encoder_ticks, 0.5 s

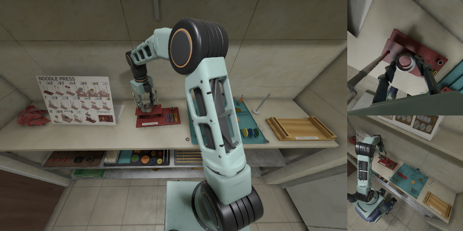R joints -20 37 19 82 -13 64 -9, 502 304 121, 0 -1 -100, 77 -64 0, 61. Torso joints 283. Base. Camera -2 137 616, 65 1 -76, 2 -100 0
1816,2466,2264,2979,1903,2776,1948,61,283,0,0,2048

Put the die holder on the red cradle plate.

1816,2472,2262,2985,1901,2764,1950,53,283,0,0,2048
